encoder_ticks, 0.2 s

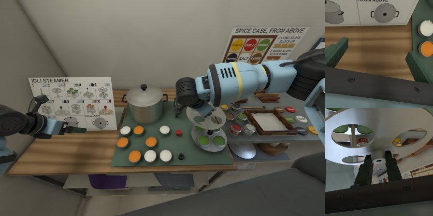R joints 122 36 -112 110 71 -108 -32, 482 -293 186, 15 -65 -75, 97 23 0, 24. L joints 52 47 -20 113 56 -89 9, 531 304 162, 46 -22 -86, -43 -90 0, 110. Torso joints 455. Base. Head -12 45. Camera 164 -17 573, 69 -15 -71, -21 -98 0
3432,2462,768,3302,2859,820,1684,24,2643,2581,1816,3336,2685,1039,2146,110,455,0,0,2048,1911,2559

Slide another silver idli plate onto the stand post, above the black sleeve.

3483,2480,702,3357,2880,852,1719,0,2643,2581,1817,3337,2685,1038,2146,110,455,0,0,2048,1911,2558
